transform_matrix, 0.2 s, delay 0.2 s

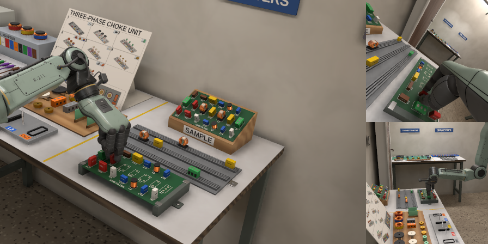R 505 113 56, 5 -10 -99, 47 -88 11, 2, tips 20 38 149, 23 64 151, 8 54 76, -13 51 67. Base. Camera 213 -753 628, 44 78 -45, 89 -43 12
matrix: 0.882 0.468 0.046 0.505 0.471 -0.876 -0.102 0.113 -0.007 0.112 -0.994 0.056; gripper: 0.002; thumb: 0.020 0.038 0.149; index: 0.023 0.064 0.151; middle: 0.008 0.054 0.076; ring: -0.013 0.051 0.067
base: 0.000 0.000 0.000

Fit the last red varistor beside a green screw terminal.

matrix: 0.882 0.469 0.046 0.505 0.471 -0.876 -0.102 0.113 -0.008 0.112 -0.994 0.068; gripper: 0.012; thumb: 0.019 0.034 0.149; index: 0.020 0.075 0.150; middle: 0.008 0.053 0.084; ring: -0.013 0.048 0.078
